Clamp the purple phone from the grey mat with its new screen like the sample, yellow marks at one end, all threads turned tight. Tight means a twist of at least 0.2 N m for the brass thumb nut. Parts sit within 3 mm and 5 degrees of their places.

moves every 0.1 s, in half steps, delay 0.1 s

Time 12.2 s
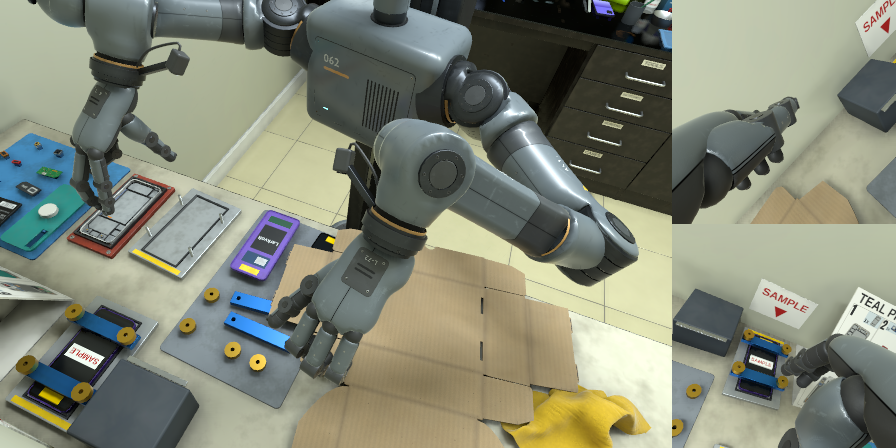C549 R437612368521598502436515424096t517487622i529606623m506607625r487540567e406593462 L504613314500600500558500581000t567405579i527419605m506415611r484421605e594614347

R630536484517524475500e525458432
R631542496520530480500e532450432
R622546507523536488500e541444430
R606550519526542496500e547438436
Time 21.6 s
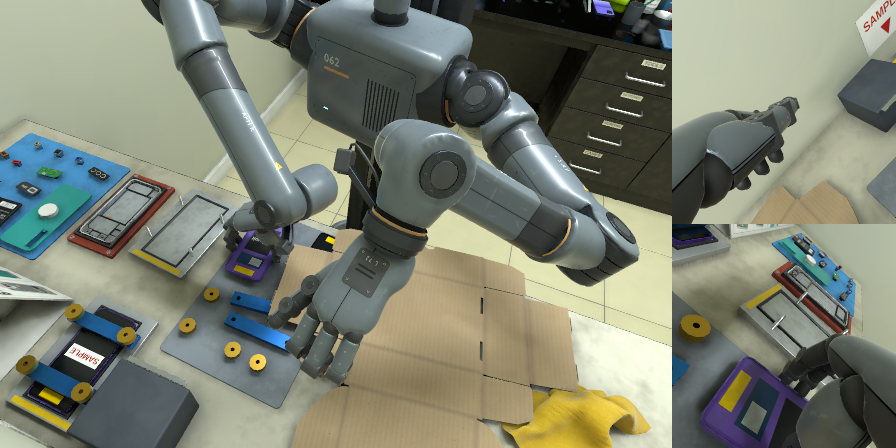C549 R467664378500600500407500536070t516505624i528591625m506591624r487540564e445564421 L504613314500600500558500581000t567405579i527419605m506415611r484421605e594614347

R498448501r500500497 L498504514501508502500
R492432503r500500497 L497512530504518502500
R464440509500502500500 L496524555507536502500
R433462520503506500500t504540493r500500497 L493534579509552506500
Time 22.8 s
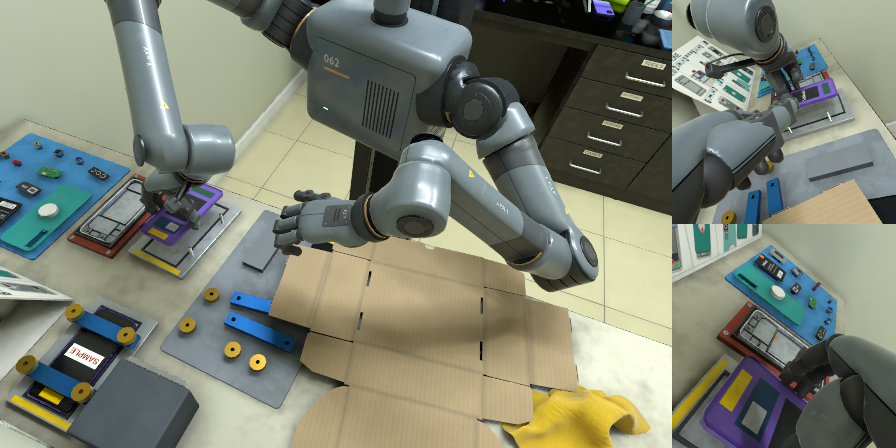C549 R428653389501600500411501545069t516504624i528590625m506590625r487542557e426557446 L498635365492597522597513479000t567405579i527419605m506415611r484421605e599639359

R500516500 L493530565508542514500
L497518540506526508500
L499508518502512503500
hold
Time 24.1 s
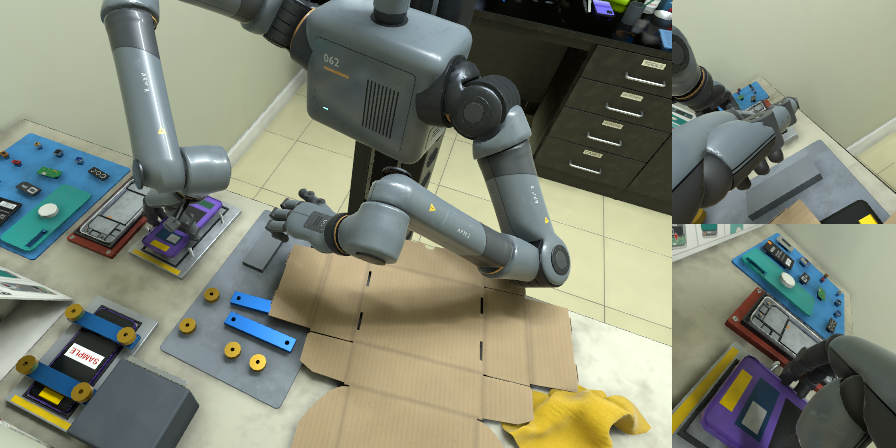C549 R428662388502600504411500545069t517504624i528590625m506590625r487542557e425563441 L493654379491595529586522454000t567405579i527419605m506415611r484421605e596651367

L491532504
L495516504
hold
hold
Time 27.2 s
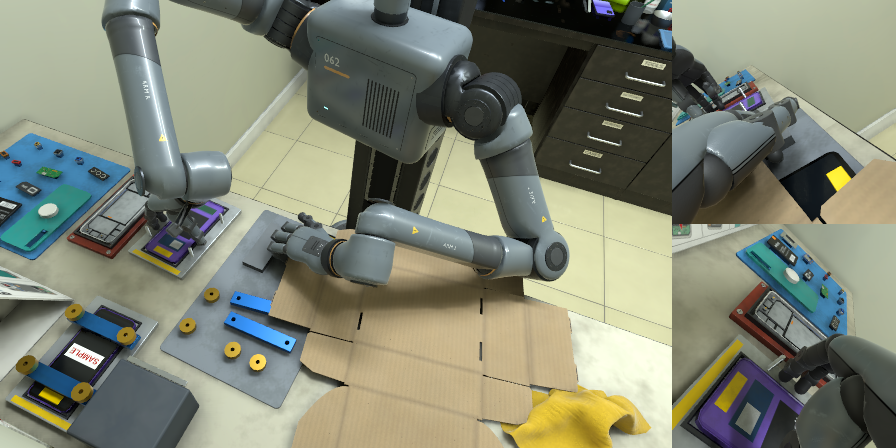C549 R429664388503600505410500544086t517496624i528598625m506598625r487540566e425564440 L492672381490595529585523453000t567405579i527419605m506414610r484421605e600655373

hold
L502504499499500496500
L504498499495500489500m500502501r500500501
L509490499490500480500
L512486499487500472500r500501501
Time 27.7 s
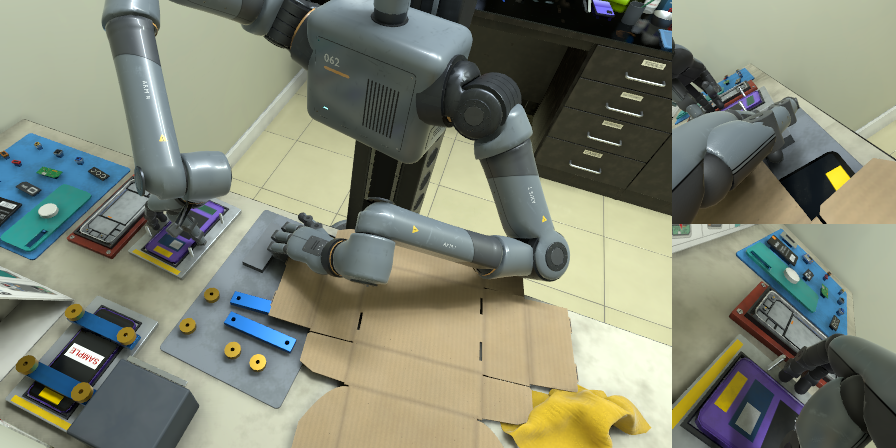C549 R429664388503600505410500544086t517496624i528598625m506598625r487540566e425564440 L493671381492596527586521453000t567405579i527419605m506415611r484420605e600655372

L513486498485500469500r500501500
L512486496484500472500m500499500
L509488499487500475500
L507492500490500483500
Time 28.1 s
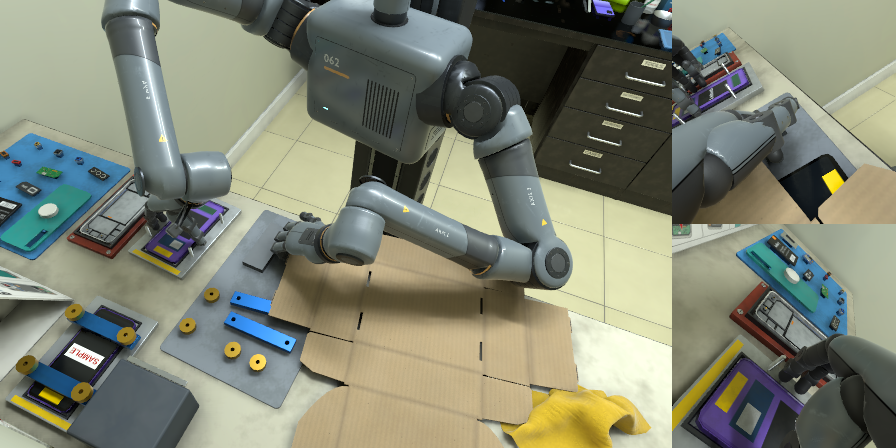C549 R428664388503600505410500544086t517496624i528598625m506598625r487540566e425564440 L496669380513598517588497452000t567405579i527419605m506416611r484421606e595649364

L506494498495500489500
L504490499
L503486500
L503474500
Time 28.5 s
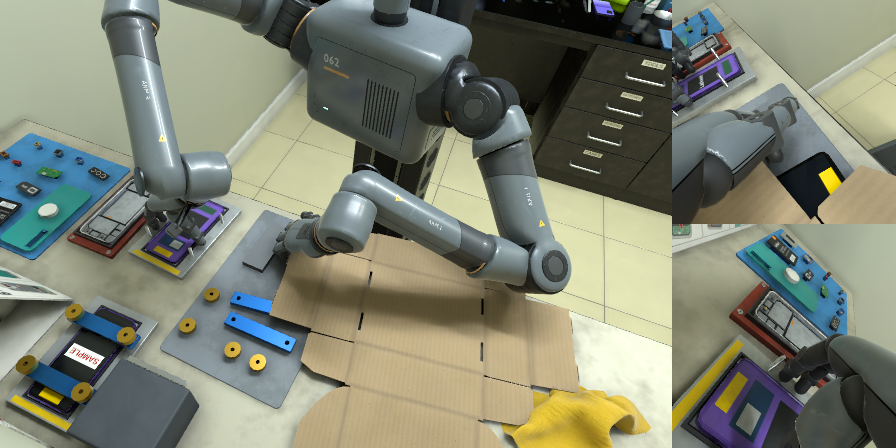C549 R428664388503600505410500544086t517496624i528598625m506598625r487540566e425564440 L498667380522597512587486452000t567405579i527419605m506415611r484421606e592646360

L503466500r500500499
L502476499
L500492500
Lr500499500
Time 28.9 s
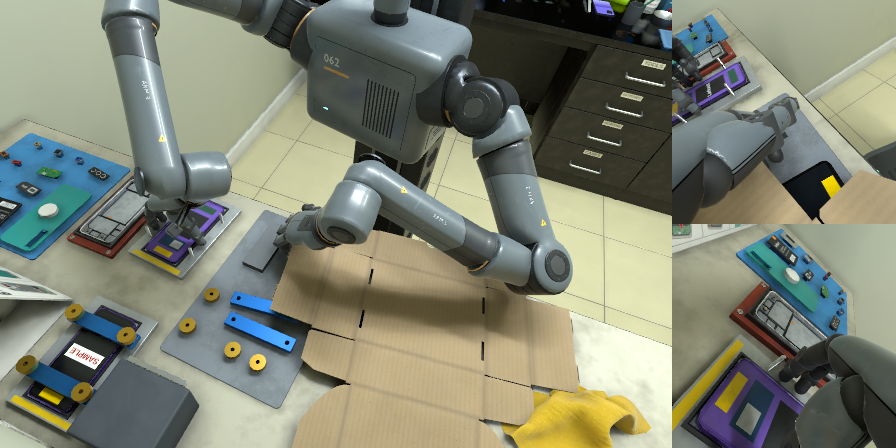C549 R428664388503600505410500544086t517496624i528598625m506598625r487540566e425564440 L498662380522597512587486452000t567405579i527419605m506415611r484421605e591645359

hold
R500498500
R500486500 L500492500
R500468500 L502482499
R503448500500510500500 L506466498
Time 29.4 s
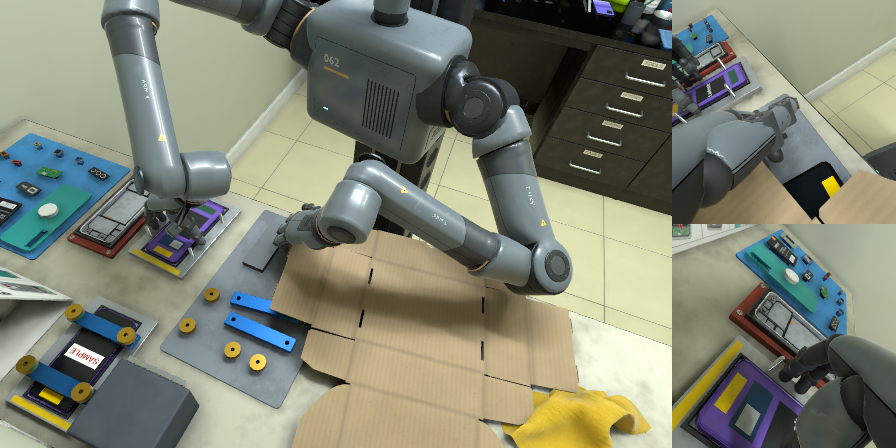C549 R428663388503600505410500544086t517496624i528598625m506598625r487540566e425563441 L498661380522597512587486452000t567405579i527419605m506415611r484421605e591645358

R507436500501524502500t500498500i500502500m500502500e511476509 L508450497r500501500
R513450498502552503500e516488488 L510432493
R519472496501578504500t500499500i500501500e513508471 L515418489e481476477
R519488496502590506500 L517410485e482468476
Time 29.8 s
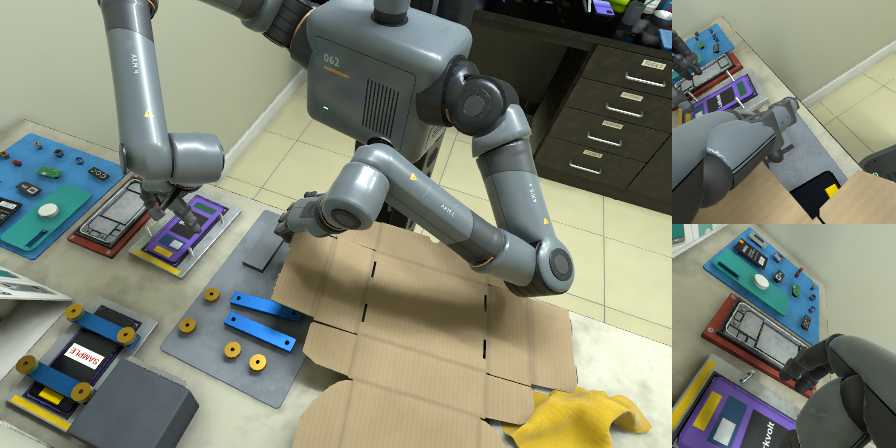C549 R430651388503600505422499562089t517494624i528599625m506599625r487540566e427559442 L500650379522597512587486452000t567405579i527419605m506415611r484421605e589641356

R519494499502590506500 L518406484e496440468
R520496500501590504500 L523406483e506428468
R522498499501590504500 L527406483e516422474
R520500497501590504500 L529408479e516424481
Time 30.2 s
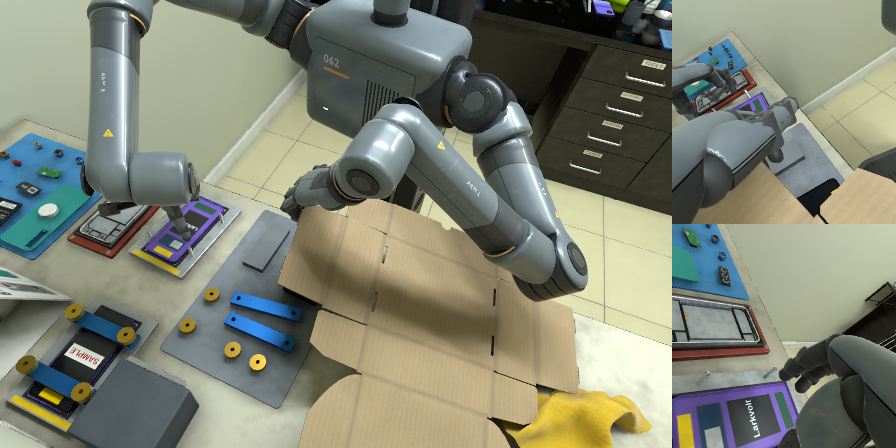C549 R434649388502600504479497598089t517494624i528599625m506599625r487540566e427564437 L504630375522597512587486452000t567405579i527419605m506415611r484421605e588630349

R520500497501590504500 L531412478e519422489
R519502499500590503500 L532416476e517434493
R520502500500590503500e465516543 L532422476e518440497
R521500502500592503500e460516554 L527434480e518444501
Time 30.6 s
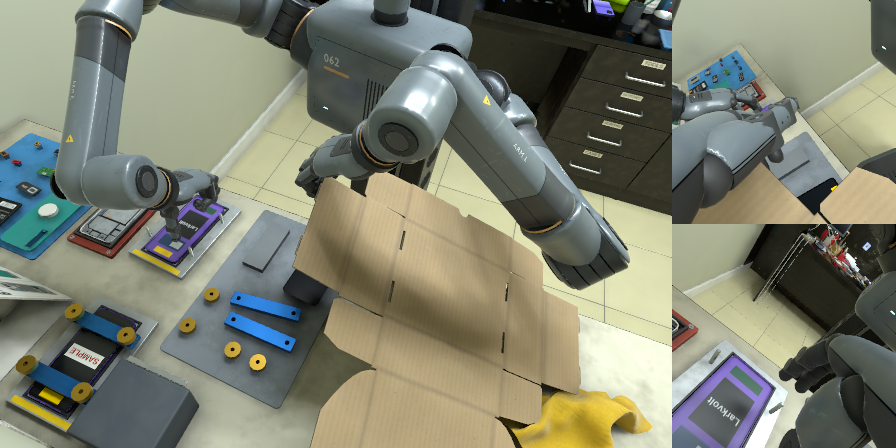C549 R439649387501600503546497589089t517494624i528599625m506599625r487540566e423568439 L511611370522597512587486452000t567405579i527419605m506415611r484421605e592614346

R522500499498592504500 L521448482r500500501e511458502
R524502499497590502500 L516466488e506478501
R524502499498590501500e468506575 L510482493
R526502498498588501500e471510578 L505492496
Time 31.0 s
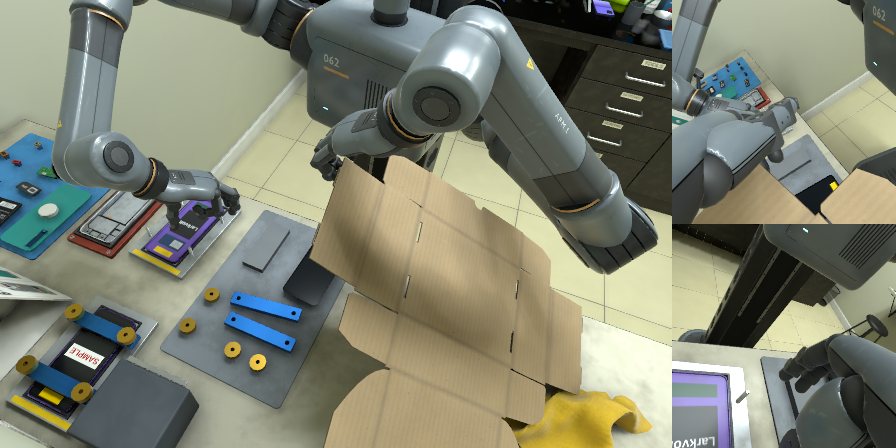C549 R444649387500600502592499538089t517494624i528599625m506599625r487540566e416569451 L516599367522597512587486452000t567405579i527419605m506415611r484421606e595605347

R526504498497578502500 Lr500500499
R524504499497556502500
R522506499497534500500 L502500499
R512504499499516498500
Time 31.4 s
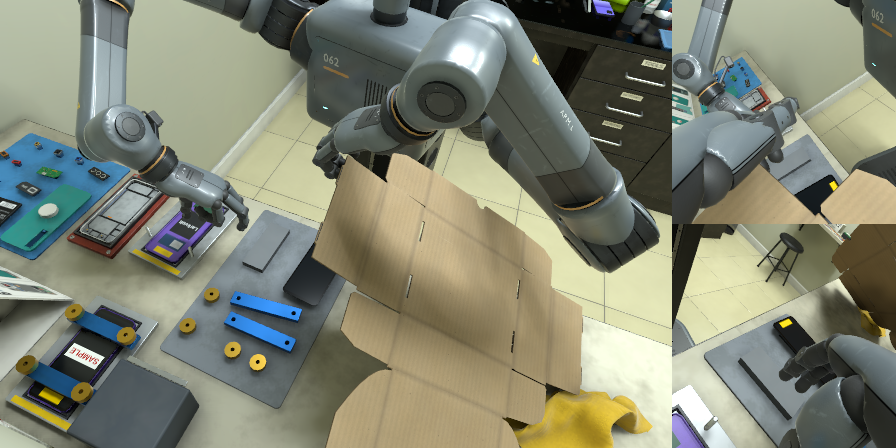C549 R450650386500600501598500479089t517494624i528599625m506599625r487540566e412569466 L517598366522597512587486452000t567405579i527419605m506415611r484421606e595604347

hold
Lr500501500
hold
R504500499
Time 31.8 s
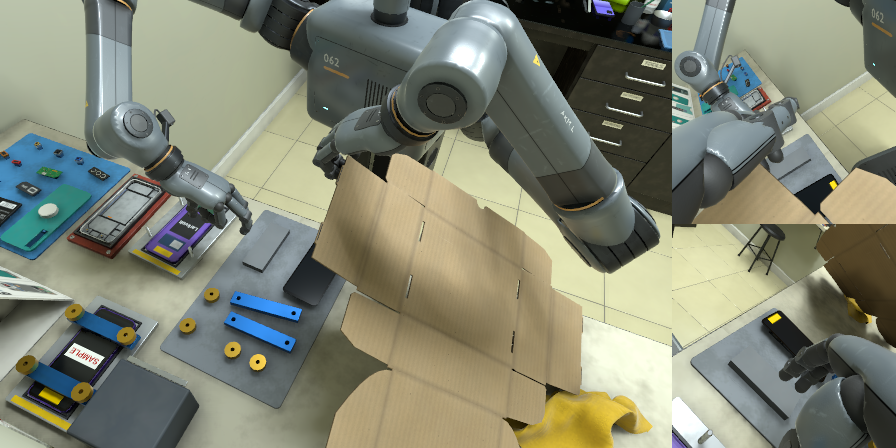C549 R451651386500600500597500475089t517494624i528599625m506599625r487540566e412569467 L517598366522597512587486452000t567405579i527419605m506415611r484421606e595604347

R515498497
R530498490500504500500
R559496479498508501500
R586494472501512502500
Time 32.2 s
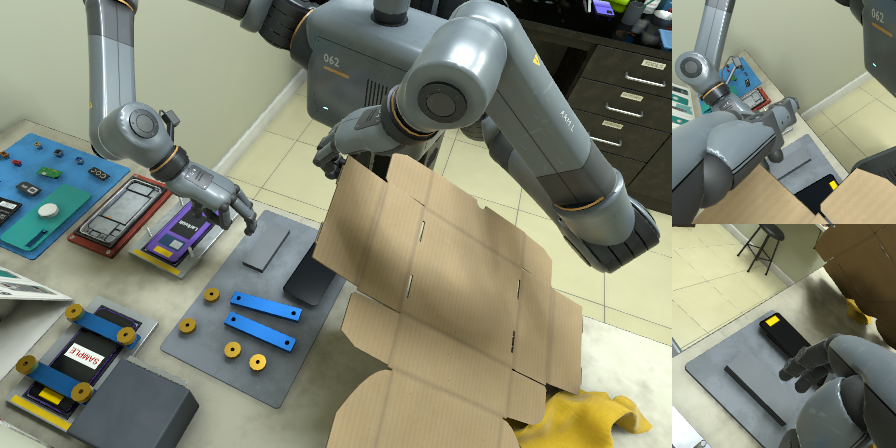C549 R455650384500600500596500473089t517494624i528599625m506599625r487540566e413568464 L516598366522597512587486452000t567405579i527419605m506415611r484421606e595604347

R601492466501514502500
R608492465500514500500e532474442
R610490464497516500500e541470438
R608494465497516500500
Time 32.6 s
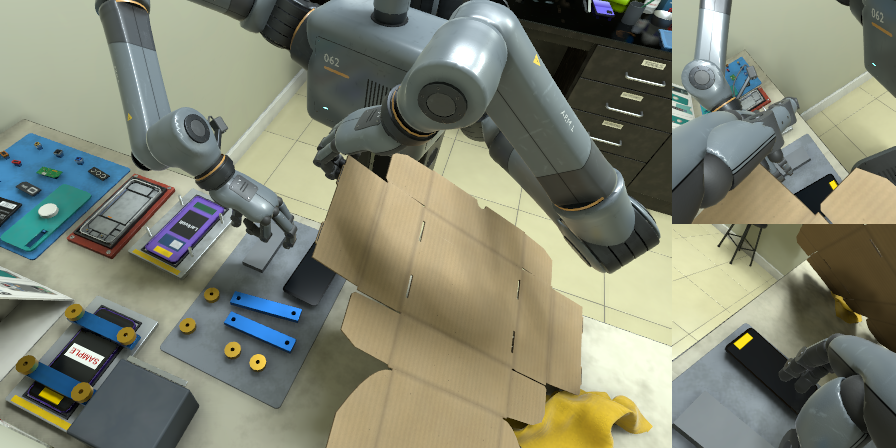C549 R478649377500600501593501463089t517494624i528599625m506599625r487540566e420562450 L517598366522597512587486452000t567405579i527419605m506415611r484421606e595604347

R596512469500514500500
R578532475500512500500
R543538484
R514534495
